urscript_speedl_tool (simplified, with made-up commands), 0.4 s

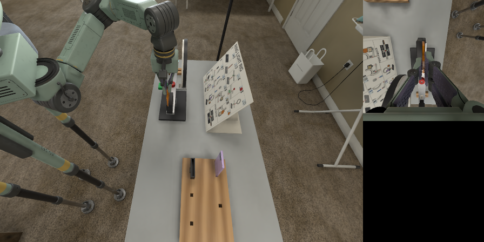R -47 454 446, 0 100 0, -100 0 3, 3. Base. Camera 1475, 1 84 54, 100 -2 0

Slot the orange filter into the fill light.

speedl(in_tool([-0.001, -0.001, 0.030, 0.00, 0.00, 0.00]), a=5)
rq_move(255)
set_base([0.000, 0.000, 0.000])
